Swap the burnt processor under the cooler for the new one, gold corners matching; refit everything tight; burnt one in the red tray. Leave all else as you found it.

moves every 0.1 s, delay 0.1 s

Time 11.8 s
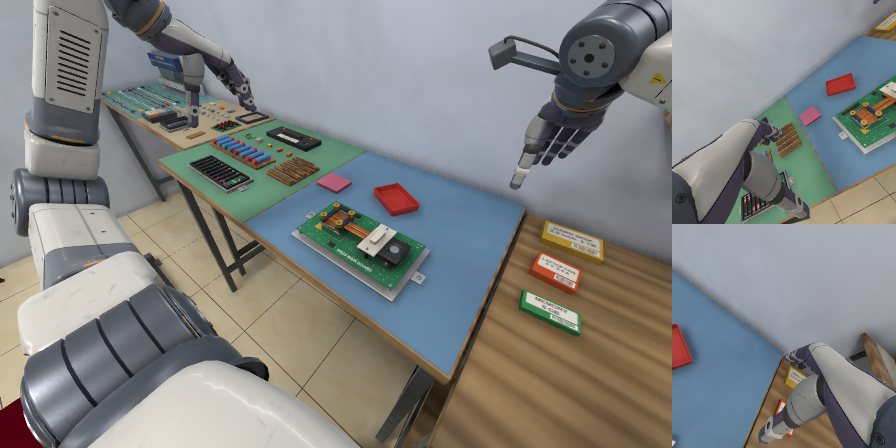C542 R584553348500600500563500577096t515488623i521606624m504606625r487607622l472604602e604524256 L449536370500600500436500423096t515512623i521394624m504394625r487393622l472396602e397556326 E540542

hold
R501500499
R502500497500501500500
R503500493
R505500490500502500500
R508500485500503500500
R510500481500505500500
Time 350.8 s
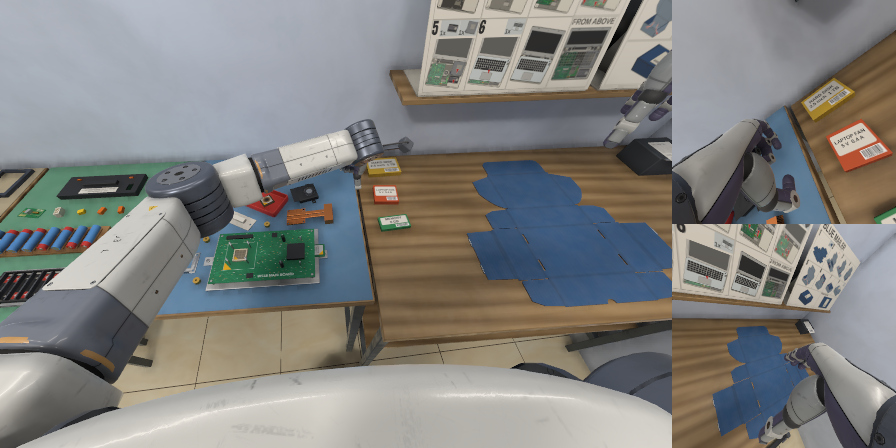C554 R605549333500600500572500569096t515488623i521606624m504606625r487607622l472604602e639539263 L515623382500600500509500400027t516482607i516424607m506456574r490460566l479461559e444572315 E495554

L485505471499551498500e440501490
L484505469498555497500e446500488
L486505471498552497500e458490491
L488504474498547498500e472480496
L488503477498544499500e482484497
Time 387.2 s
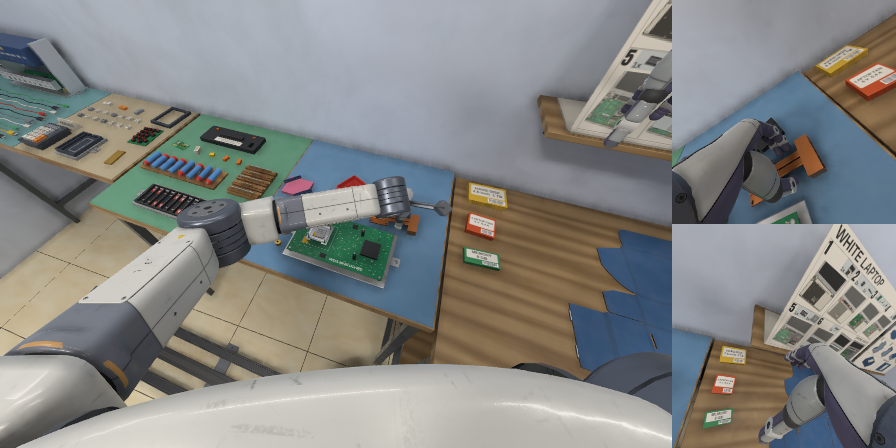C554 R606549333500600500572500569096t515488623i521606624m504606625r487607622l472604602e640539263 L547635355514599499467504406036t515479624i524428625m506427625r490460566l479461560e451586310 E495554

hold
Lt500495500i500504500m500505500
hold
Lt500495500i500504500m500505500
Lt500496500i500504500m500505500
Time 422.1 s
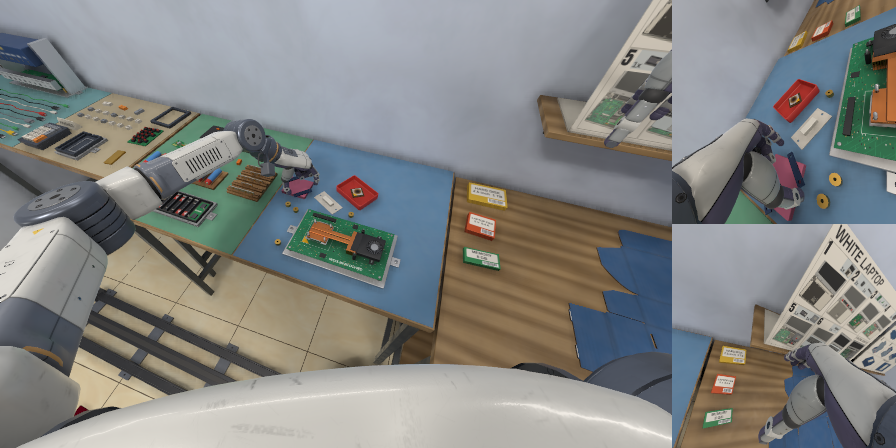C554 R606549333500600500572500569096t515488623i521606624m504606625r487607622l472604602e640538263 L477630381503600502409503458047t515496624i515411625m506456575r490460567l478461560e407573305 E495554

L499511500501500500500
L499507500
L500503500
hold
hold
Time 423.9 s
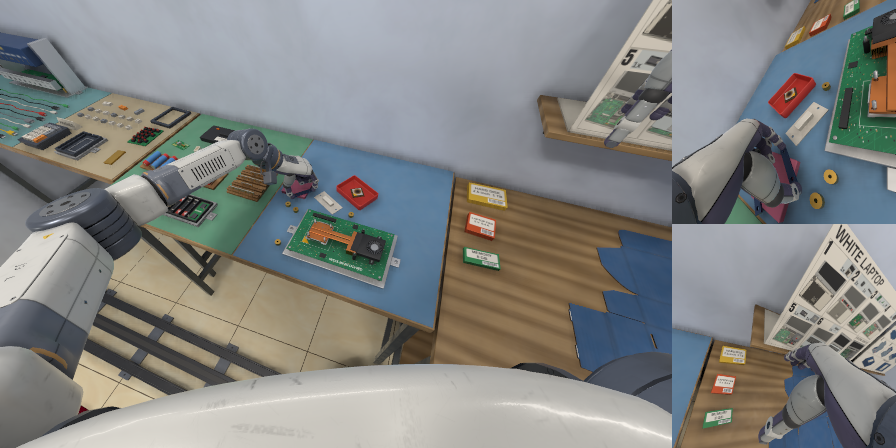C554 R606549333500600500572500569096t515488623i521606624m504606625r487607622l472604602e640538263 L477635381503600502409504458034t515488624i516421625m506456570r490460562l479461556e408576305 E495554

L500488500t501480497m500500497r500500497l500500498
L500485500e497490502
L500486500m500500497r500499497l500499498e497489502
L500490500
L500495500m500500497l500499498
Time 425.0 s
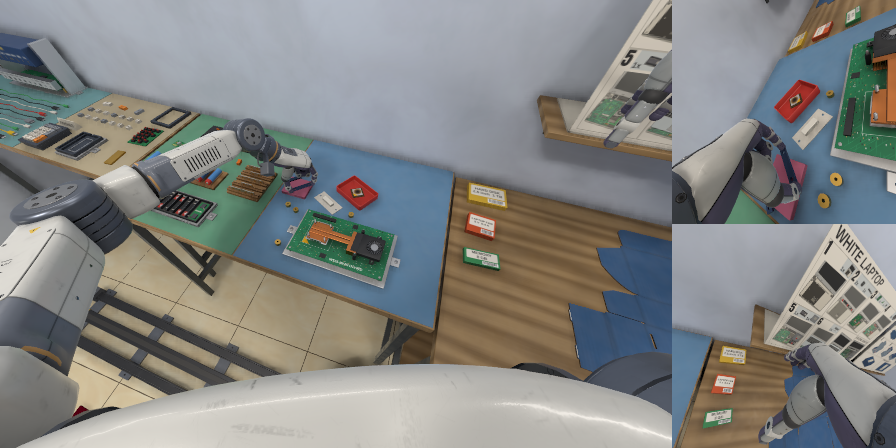C554 R606549333500600500572500569096t515488623i521606624m504606625r487607622l472604602e640538263 L477629381503600502410504458035t515488624i515421625m506455562r490459556l478459551e407572305 E495554

L514491470500484501500
L519488460500480500500e479493489
L523487451500476500500e483507487
L526486447500472500500e492519489
L527487445500470500500
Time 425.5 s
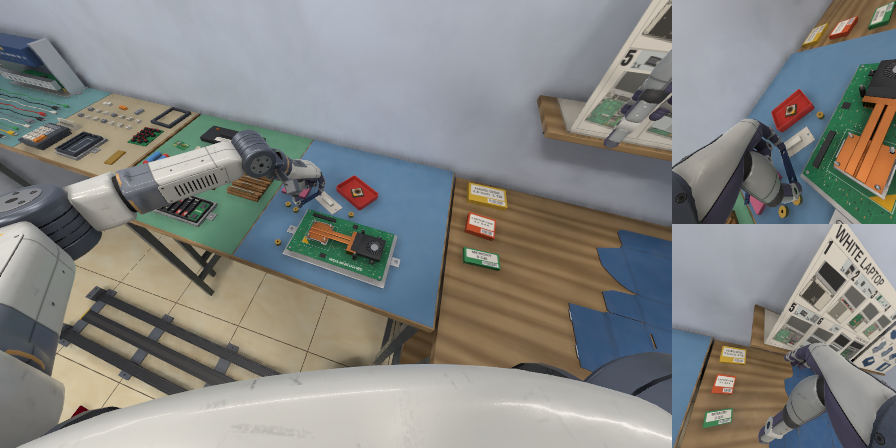C554 R606549333500600500572500569096t515488623i521606624m504606625r487607622l472604602e640538263 L485624363501600503427502432035t515488624i515421625m506455562r490457556l478458551e398570301 E495554

L528491446500469501500
L524498453501473501500
L518505465501480500500
L510510479500488500500
L504510491
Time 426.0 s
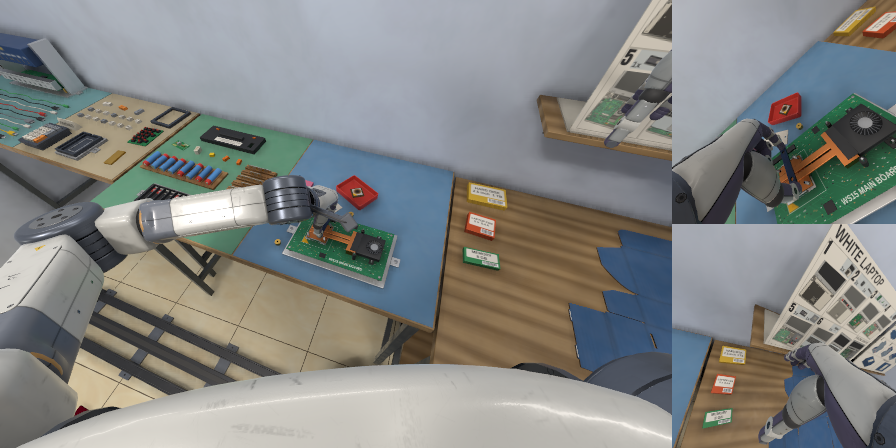C554 R605549333500600500572500569096t515488623i521606624m504606625r487607622l472604602e639538263 L496622341499600505462504408035t515488624i515421625m506455562r490457556l478458551e403579301 E495554

L501507497
L500504500
hold
hold
hold
L500501500
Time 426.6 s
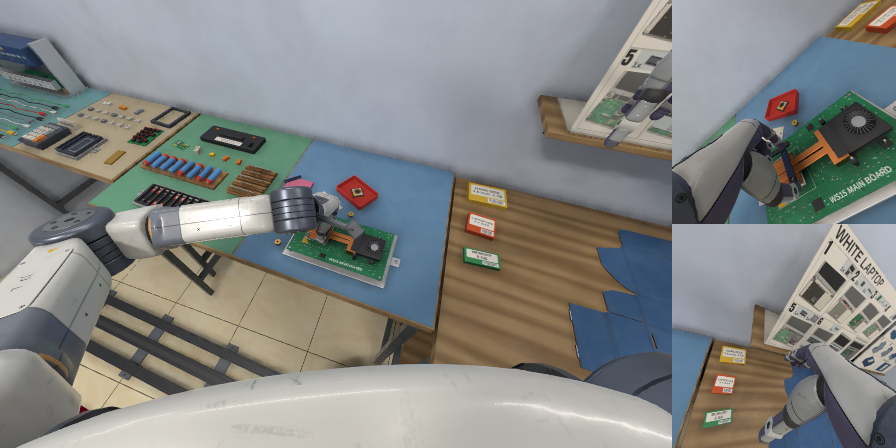C554 R606549333500600500572500569096t515488623i521606624m504606625r487607622l472604602e639538263 L497625339498600504464503407035t515488624i515421625m506455562r490457556l478458551e405582301 E495554

L500502500
L500505500
L500507500
L500508500
L500507500e500500500
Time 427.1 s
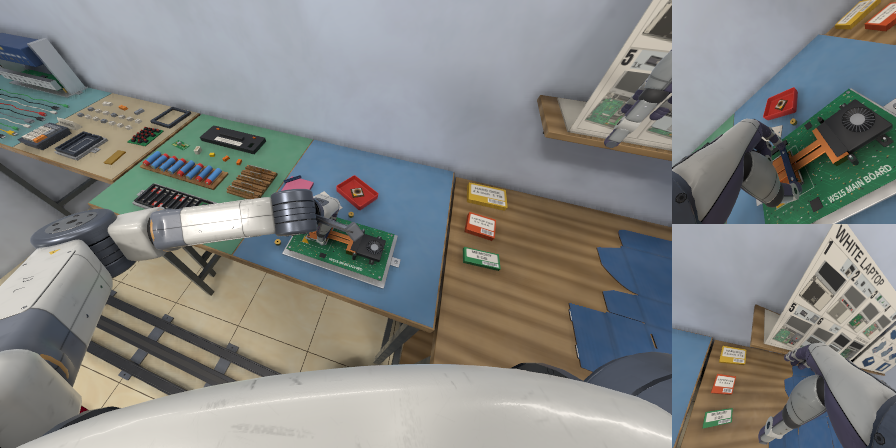C554 R606549333500600500572500569096t515488623i521606624m504606625r487607622l472604602e640538263 L497626339498600504464503407035t515488624i515421625m506455562r490457556l478458551e405583301 E495554

hold
hold
hold
Lt500486498i502514498
Lt500495500i501505500
Lt500501500i500499500
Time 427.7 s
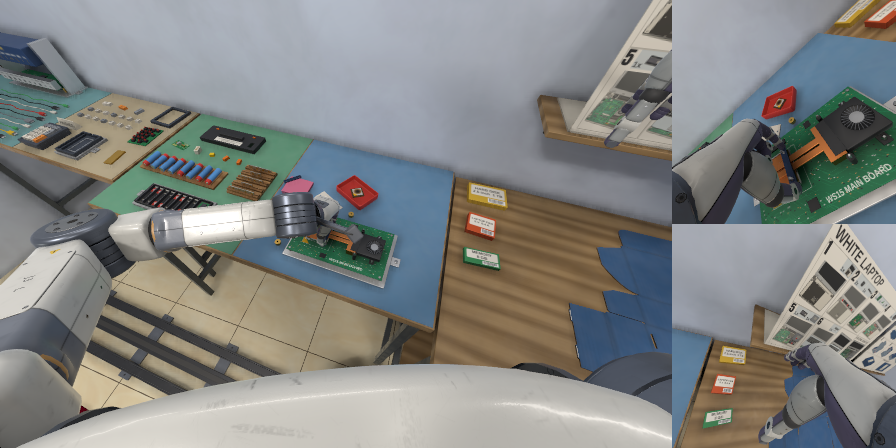C554 R606549333500600500572500569096t515488623i521606624m504606625r487607622l472604602e640538263 L497628339498600504464503407035t515488624i515421625m506455562r490457556l478458551e405583301 E495554

Lt500503500i499497500
Lt500504500i499495500
Lt500507500i500492500m500501505r500502504l501502503
Lt500504500i500494500m500501506r500501504l500501503
Lm500499507r500502507l500501504
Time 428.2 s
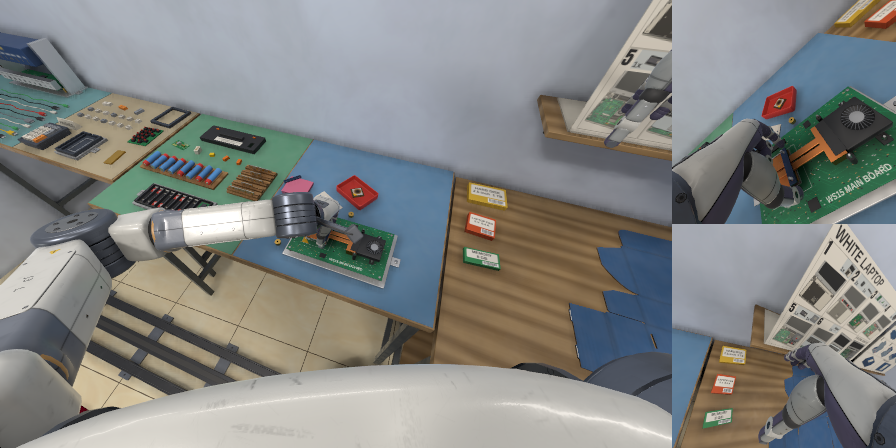C554 R606549333500600500572500569096t515488623i521606624m504606625r487607622l472604602e640538263 L497628339498600504464503407045t515495624i514413626m506456565r490458558l478459553e405583301 E495554

Lm500500506
L500497500i501500500m500501505r500500503
L500492500t500499500r500500502l500500502
L500485500m500500502r500500502
L500480500r500500502
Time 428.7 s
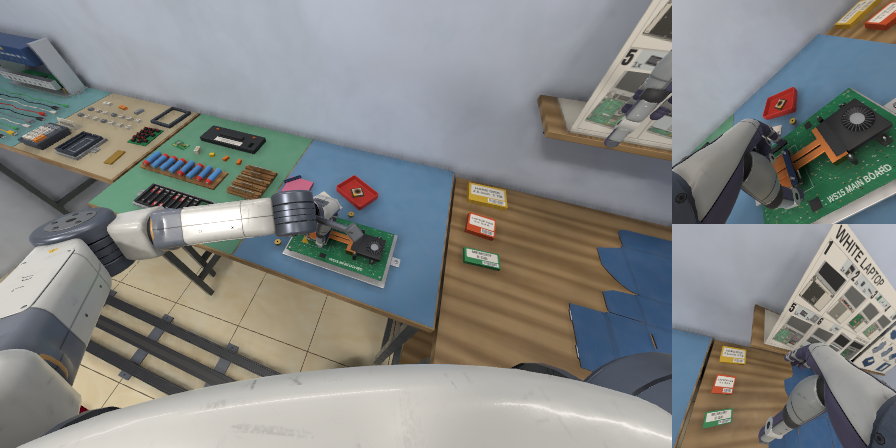C554 R606549333500600500572500569096t515488623i521606624m504606625r487607622l472604602e640538263 L497626339498600504464503407046t515495624i515411626m506457573r490460564l478460557e405582301 E495554

L500481500l501500501
L500487500r500500501
L501494500
Ll500501501
hold
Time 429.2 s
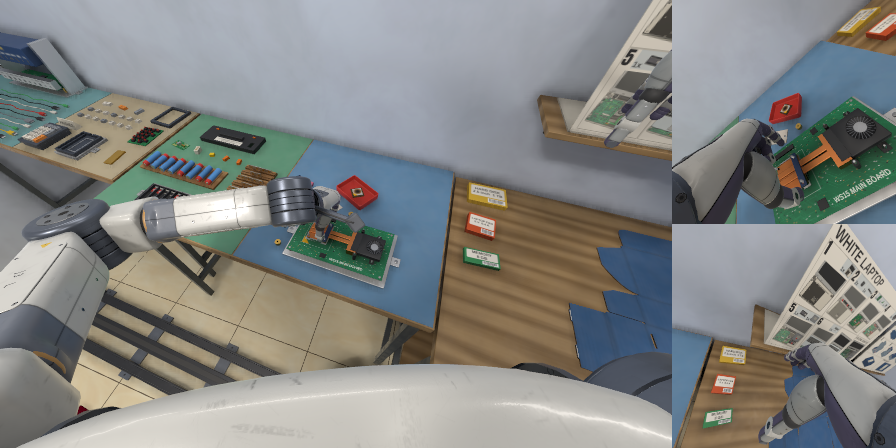C554 R606549333500600500572500569096t515488623i521606624m504606625r487607622l472604602e640538263 L497620339499600504464503407046t515495624i515411626m506456574r490460566l478460558e405579302 E495554

hold
L496500506500502500500t500501500
L492501515500505500500l501500501
L484502529500510500500
L479504540499515499500e481487493
L474506548499518499500e482484494
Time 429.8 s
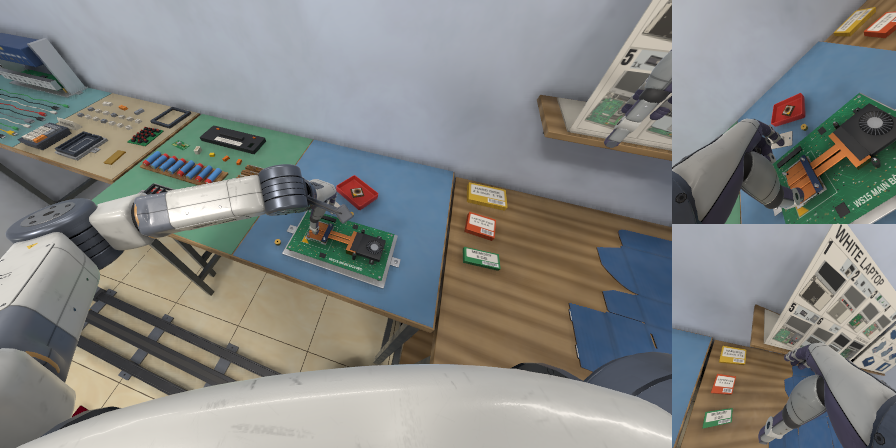C554 R606549333500600500572500569096t515488623i521606624m504606625r487607622l472604602e639538263 L494620345498600504458503409046t515495624i515411626m506456574r490460566l479461559e403578301 E495554

L472506552500520499500
L472507553500520499500
L471506554500520499500
L472507554500520499500
L472507553501520499500
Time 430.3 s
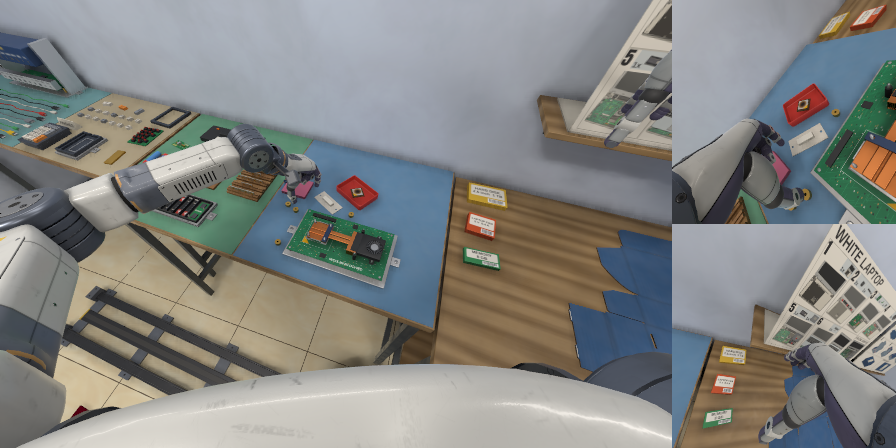C554 R606549333500600500573500569096t515488623i521606624m504606625r487607622l472604602e640538263 L479623373501600502429502430046t515495624i515411626m506456574r490460566l479461560e398571301 E495554

L474507550500519500500
L476507546500518500500
L482505535500514500500
L487504523501509500500
L493502512501505500500
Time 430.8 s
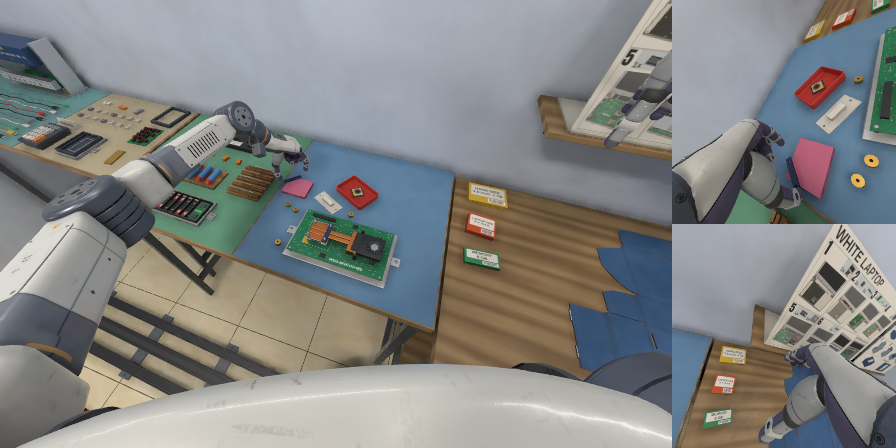C554 R606549333500600500573500569096t515488623i521606624m504606625r487607622l472604602e639538263 L468626394503600501412503453046t515495624i515411626m506456574r490460566l479461560e414573308 E495554

hold
L499500501
hold
hold
L499502500
L500505500
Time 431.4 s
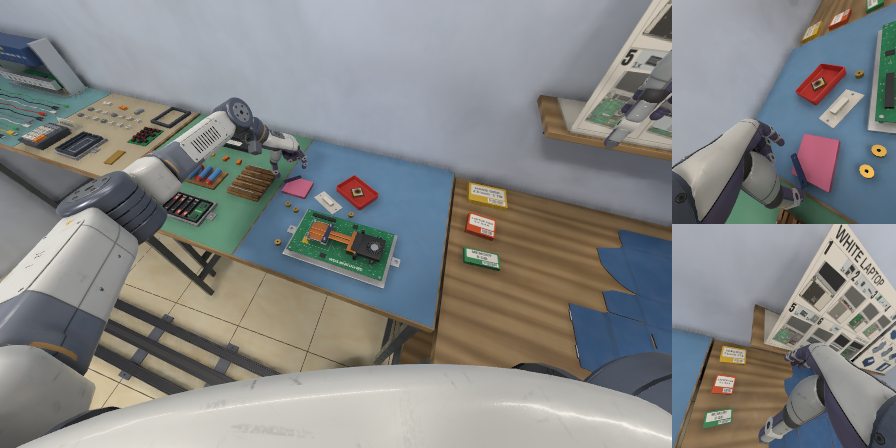C554 R606549333500600500572500569096t515488623i521606624m504606625r487607622l472604602e640538263 L467627396503600502410504456046t515495624i515411626m506456574r490460566l479461560e418573310 E495554

L500511500
L501515500
L500516500
L500515500
L500511500
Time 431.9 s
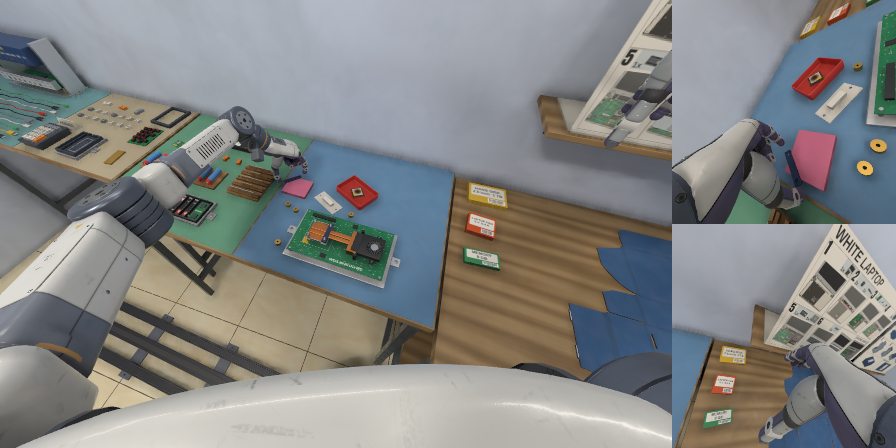C554 R606549333500600500573500569096t515488623i521606624m504606625r487607622l472604602e640538263 L467632396503600502410504456046t515495624i515411626m506456574r490460566l479461560e420575310 E495554

L500507500
L500503500
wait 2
Lt500495500i500504500
hold
Lt500495500i500504500
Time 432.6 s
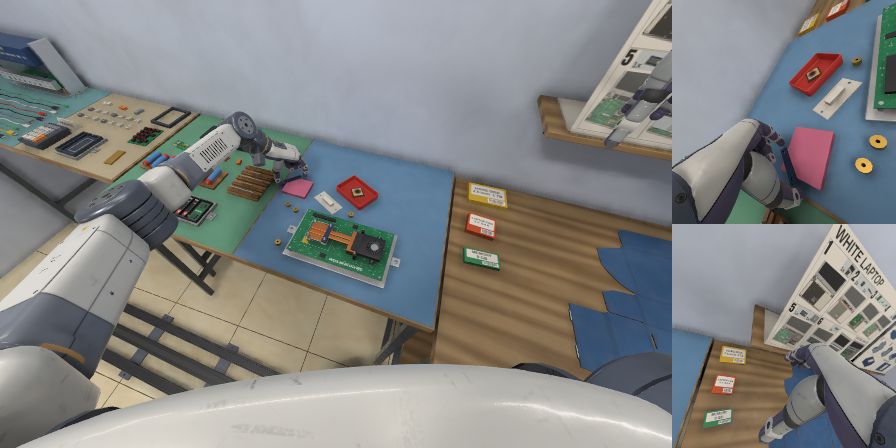C554 R606549333500600500572500569096t515488623i521606624m504606625r487607622l472604602e640538263 L467635396503600502410504456045t515495624i515412626m506456574r490460566l479461560e421577310 E495554

Lt500496500i500505500
Lt500496500
Lt500496500i500505500
Lt500498500i500503500
Lt500491499i500509499m500500498r500500498l500500498
Lt501484498i501516498m500500497r500500497
Lt501483498i501518498m500500497r500500497l501500497
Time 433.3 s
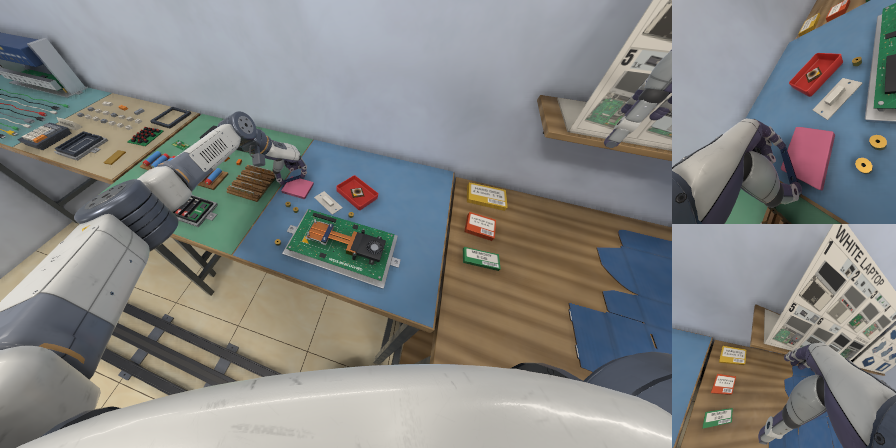C554 R606549333500600500572500569096t515488623i521606624m504606625r487607622l472604602e640538263 L467635396503600502410504456035t515488624i515419625m506456573r490460565l479460558e421577310 E495554

L500499500t502481498i502520497m500500497r500500497
L500496500m500500497r500500497l501500498
L500491500t501480497i502519497m500500497r500500497l500500498
L500486500m500500497r500500497l500500498
L500485500
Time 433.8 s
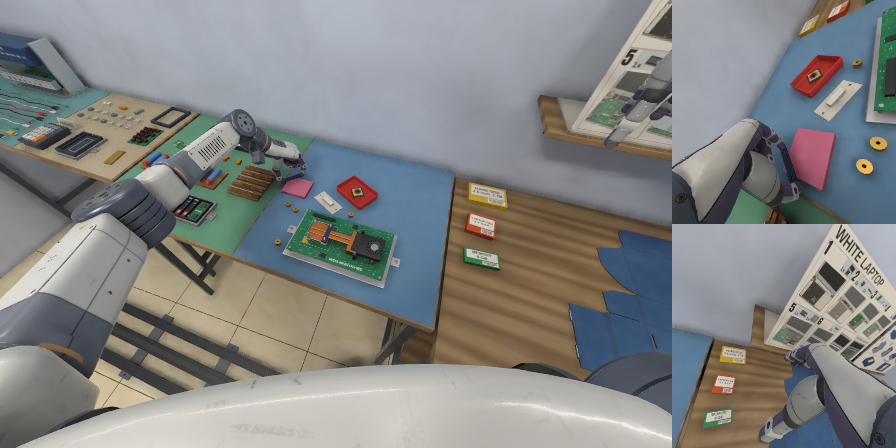C554 R606549333500600500572500569096t515488623i521606624m504606625r487607622l472604602e640538263 L467633396503600502410504456034t515487624i515420625m506456568r490460561l479460555e420576310 E495554

L500488500t501481497m500500497r500499497l500499498
L500492500
Lm500500497r500499498l500499498
L500499500
hold
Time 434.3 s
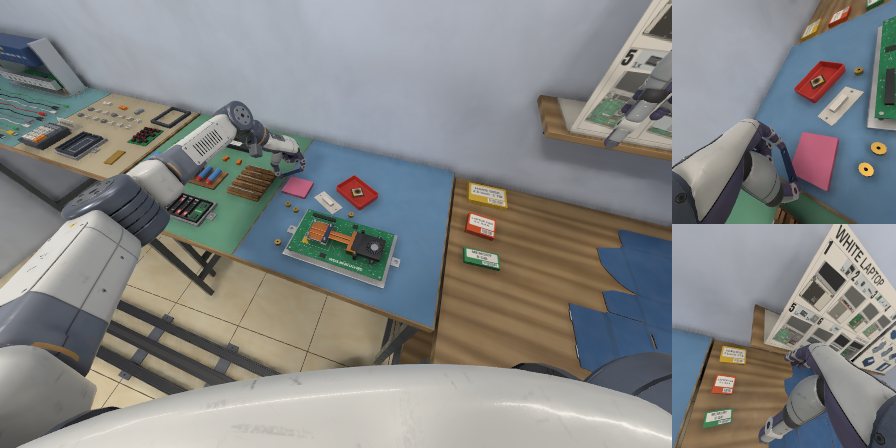C554 R606549333500600500572500569096t515488623i521606624m504606625r487607622l472604602e640538263 L467629396503600502410504456034t515487624i515420625m506456564r490459557l478459552e419574310 E495554

Lm500499499r500499499l500499499
hold
L501497499500499500500
L501493496500498501500r499499499e490494498
L504489487501494501500e474493492
L508488476501490501500
L514491463501485500500
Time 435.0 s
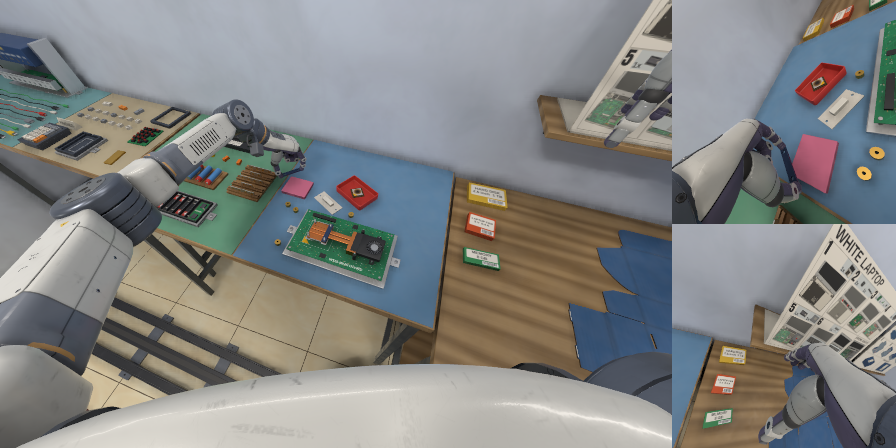C554 R606549333500600500572500569096t515488623i521606624m504606625r487607622l472604602e639538263 L468626394502600502412503452034t515487624i515420625m506455563r490458556l478458551e414573309 E495554

L517493454501482500500
L520495446501479500500
L522495443501477501500
L524496441501477501500
L523496443501477501500
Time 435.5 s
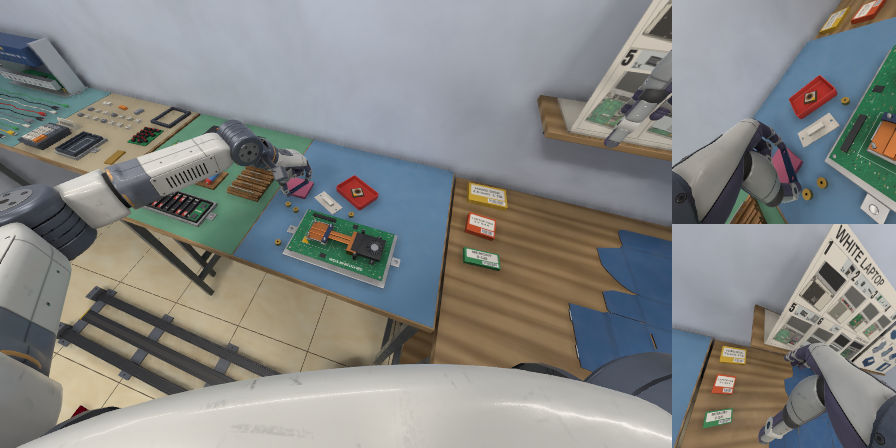C554 R606549333500600500572500569096t515488623i521606624m504606625r487607622l472604602e640538263 L476623372499600505431503428034t515487624i515420625m506455563r490457556l478458551e396569299 E495554

L522496446501477500500
L519497450501478500500e509511503
L515501462500483501500
L510506475500489501500
L506508488
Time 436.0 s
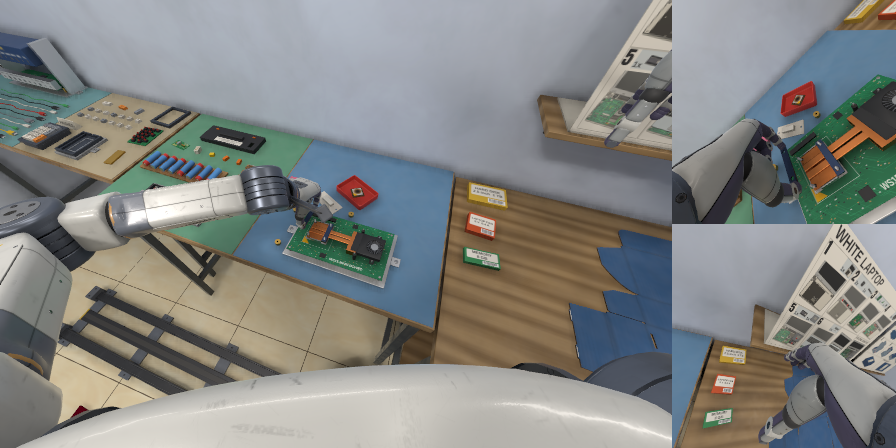C554 R606549333500600500572500569096t515488623i521606624m504606625r487607622l472604602e640538263 L485622347496600506461504408034t515487624i515420625m506455563r490457556l478458551e396574298 E495554

L502508494499498500500
L500504499
hold
hold
L501502500
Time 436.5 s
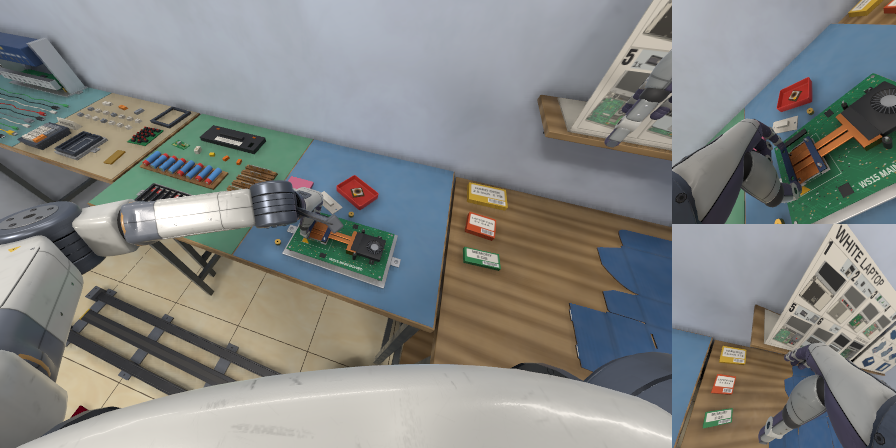C554 R606549333500600500572500569096t515488623i521606624m504606625r487607622l472604602e640538263 L486624343495600506466504406034t515487624i515420625m506455563r490457556l478458551e398576299 E495554

L500503500
L500505500
L500507500
L500508500
L500507500
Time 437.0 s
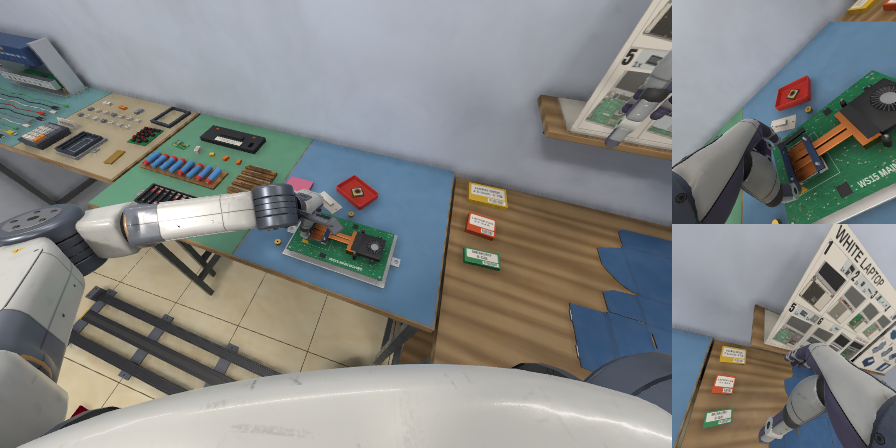C554 R606549333500600500572500569096t515488623i521606624m504606625r487607622l472604602e640538263 L487627343495600505466503406034t515487624i515420625m506455563r490457556l478458551e398577298 E495554

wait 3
Lt500490499i501510499
Lt500501500i500501500
Lt500502500i500498500
Lt500504500i500496500
Lt500506500i500492500m500501503r500501502l500501501
Lm500501507r500502506l501503503
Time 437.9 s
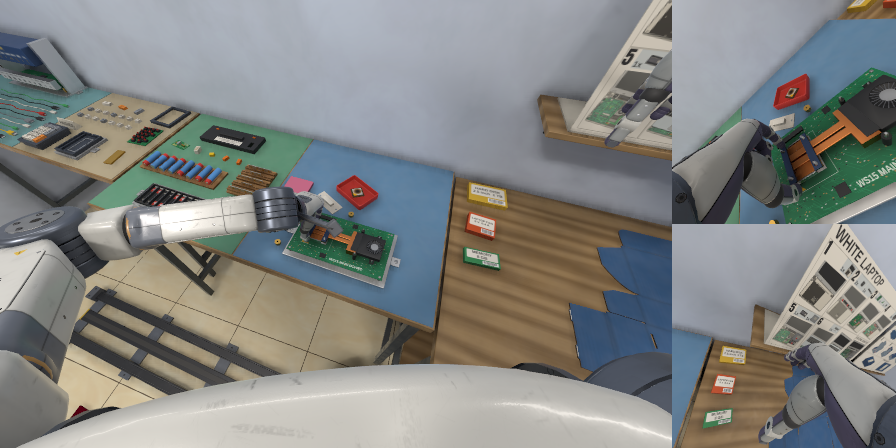C554 R606549333500600500572500569096t515488623i521606624m504606625r487607622l472604602e639538263 L486628343495600505466504406039t515490624i515417625m506455563r490457556l478458551e398578298 E495554

Li500497500m500502507r500501505l500501504
Lt500501500m500500506l500501503
L500498500m500500505r500500502l500499504
L500495500t500499500r500500502
L500489500r500500502
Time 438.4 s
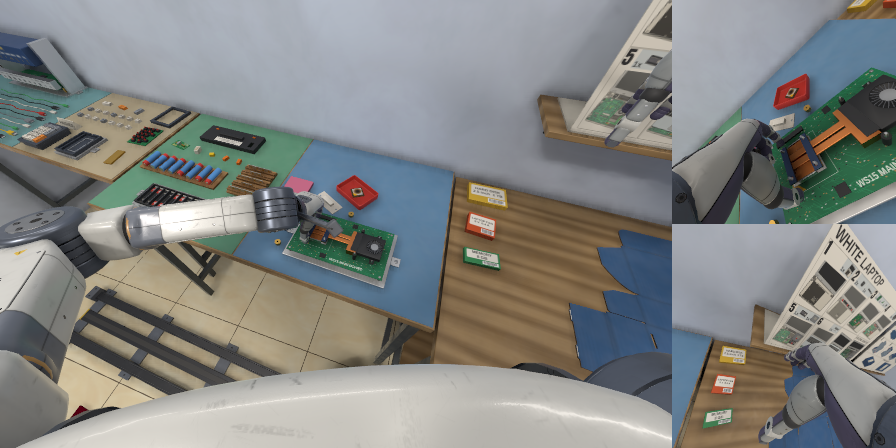C554 R606549333500600500572500569096t515488623i521606624m504606625r487607622l472604602e640538263 L486628343495600505466504406046t515495624i515412626m506457572r490459562l478460556e398578298 E495554

L500482500r500500502
L500480500r500500502l501501501
L500484500r500500502
L500491500
L500496500r500501501l500501501
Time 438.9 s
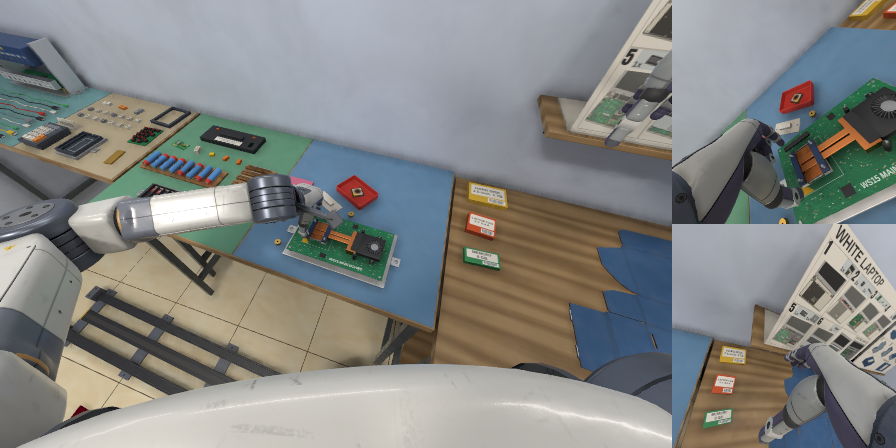C554 R606549333500600500572500569096t515488623i521606624m504606625r487607622l472604602e639538263 L486621343495600506466504406045t515495624i515412626m506457574r490459565l478460558e398575299 E495554

hold
hold
L499501502t500494500i500505500l501500500
L497501505t500488500i500511500
L493502510t500489500i500511500e497495499
L490503513t500490500i500512500
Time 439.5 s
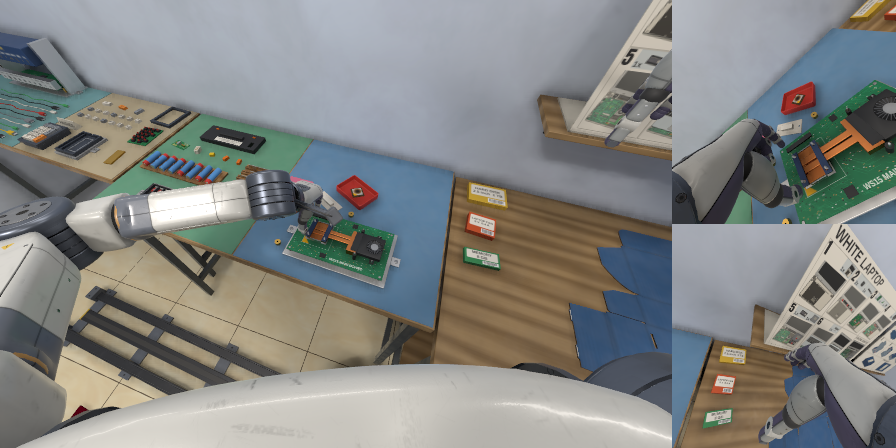C554 R606549333500600500572500569096t515488623i521606624m504606625r487607622l472604602e639538263 L486620344495600505466504406037t515489624i515417626m506457574r490460566l479461559e398574299 E495554

L488504516499500499500t500491500i500512500
L488505516t500491500i500506500
L488505517499500499500t500499500i500503500
L488505517t501497499i501507498
L488505517499500499500t500497500i500503500
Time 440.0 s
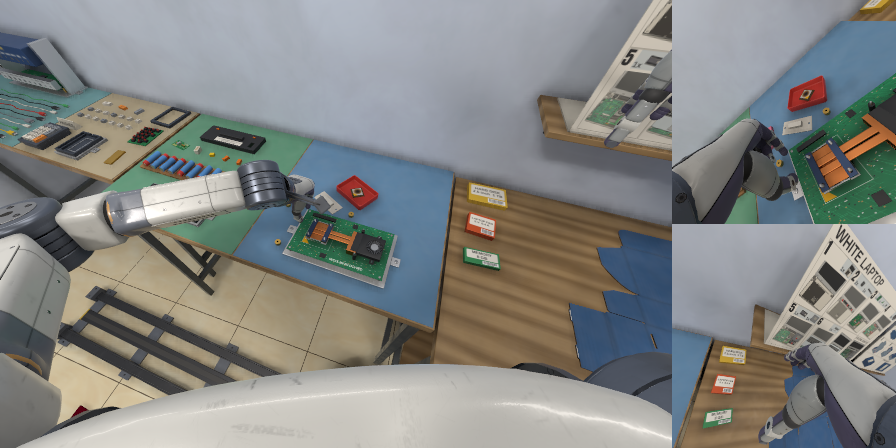C554 R606549333500600500572500569096t515488623i521606624m504606625r487607622l472604602e640538263 L481622351496600504466503406017t515476624i515431626m506457574r490460566l479461559e395573297 E495554

L488505516499500499500t500495499i500505499
L487505516499500499500t501489498i501510498m500500497r500500497l500500498
L488505516t500498500i500502500m500499500r500499500l500500501
L488505517499500499500t500503501i499495501m500500501r500500501l500500501
L488505516m500500502
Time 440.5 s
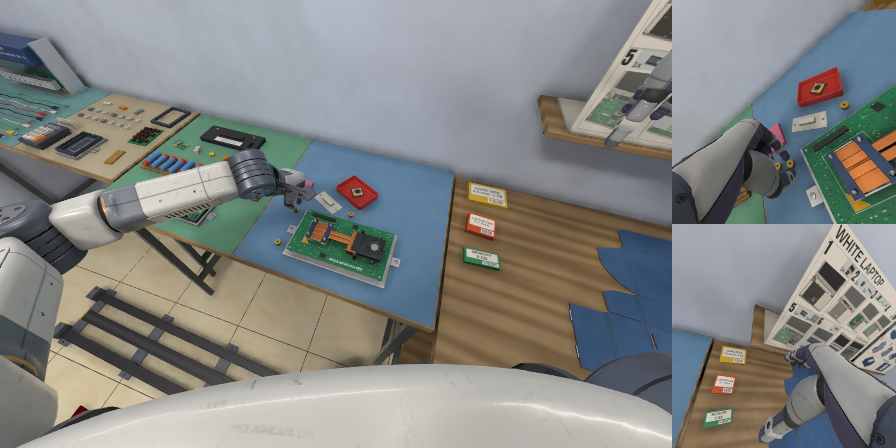C554 R606549333500600500572500569096t515488623i521606624m504606625r487607622l472604602e640538263 L475624359498600503466502406004t516468623i516441624m506457572r490460564l479461558e393573296 E495554

L488505517499500499500
L488506516e499497500
L488505516
L489504515500500499500
L492503511
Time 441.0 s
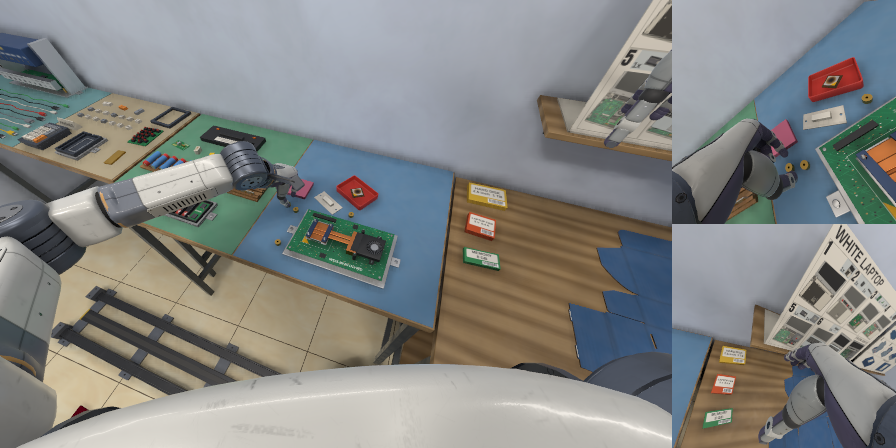C554 R606549333500600500572500569096t515488623i521606624m504606625r487607622l472604602e640538263 L469627367499600501465501406012t515473624i515434625m506457574r490460566l479461560e393573296 E495554

L495503507
L497502504
hold
hold
hold
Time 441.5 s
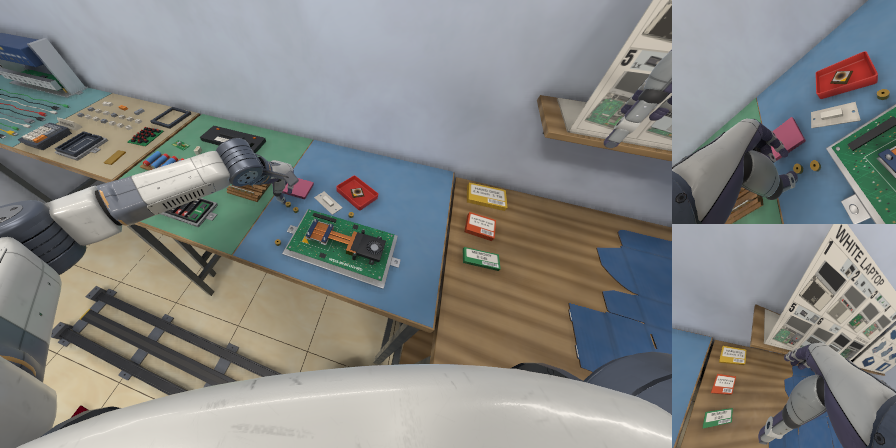C554 R606549333500600500572500569096t515488623i521606624m504606625r487607622l472604602e640538263 L466628371500600501465501406012t515473624i515434625m506457574r490460566l479461560e393573296 E495554

L500502499499500500500
L500505499
L500510499
L500514500
L499516500
L499515500
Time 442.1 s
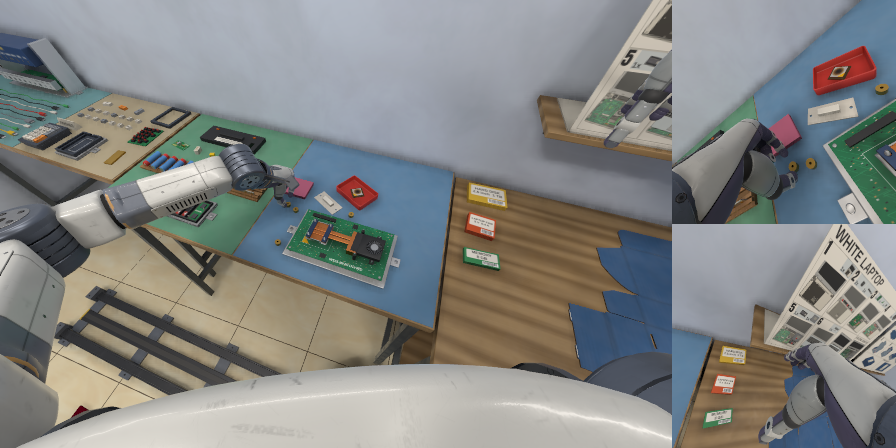C554 R606549333500600500572500569096t515488623i521606624m504606625r487607622l472604602e640538263 L466632371500600500465500406012t515473624i515434625m506457574r490460566l479461560e393574296 E495554

L500511499
L501508499
hold
hold
hold
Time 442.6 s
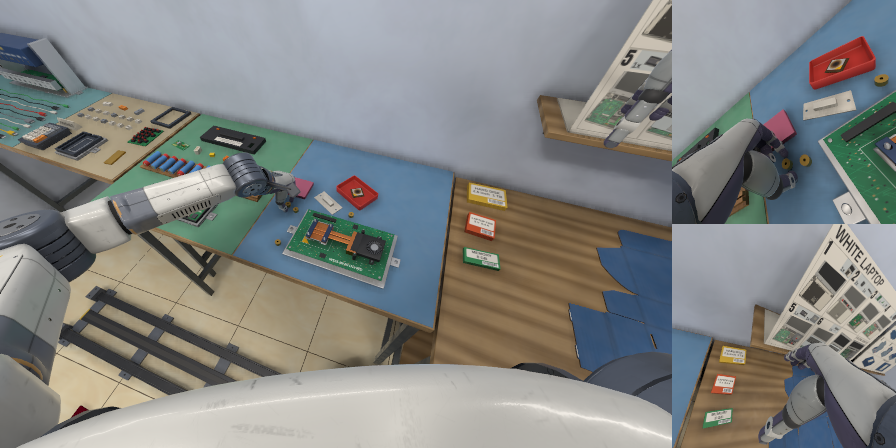C554 R606549333500600500572500569096t515488623i521606624m504606625r487607622l472604602e640538263 L466637370500600500465500406012t515473624i515434625m506457574r490460566l479461560e394577295 E495554

Lt500495500i500504500
hold
Lt500495500i500505500
Lt500496500i501505500
Lt500496500i501505500
Lt499500500i500501500
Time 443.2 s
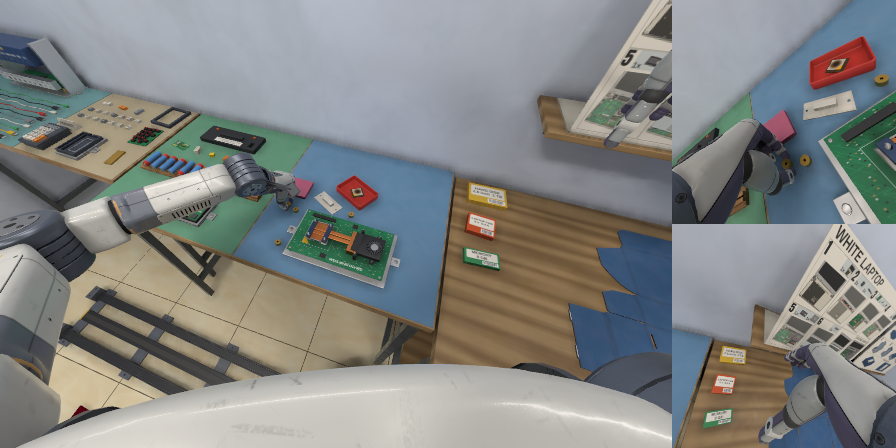C554 R606549333500600500572500569096t515488623i521606624m504606625r487607622l472604602e640538263 L466637370500600500465500406004t515467625i516439626m506457574r490460566l479461560e394577295 E495554

Lt500496498i500505498m500500499r500500499l500500499
Lt501491497i501509497m500500497r500500497l501500497
Lt502488496i502510496
Lt501489497m500500497r500500497l501499497
L500499500m500500497r500500497
